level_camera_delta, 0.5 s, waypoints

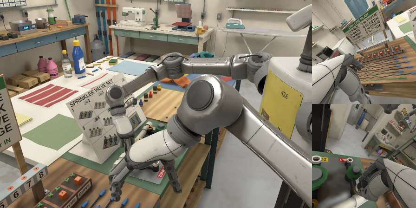R -113 644 842, 0 100 -1, 39 -1 -92, 18, tips 16 32 134, 27 65 136, 8 68 136, -11 47 60. L -14 388 382, 0 100 0, 100 0 4, 104, tips 9 10 133, 25 -112 135, 7 -113 135, -11 -113 131. Base. Camera 1567, 0 46 89, 100 -1 0

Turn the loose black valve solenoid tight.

R499500500500501500513t499492499i500510499m500508499r500499503 L500500500500500500500 B500501500
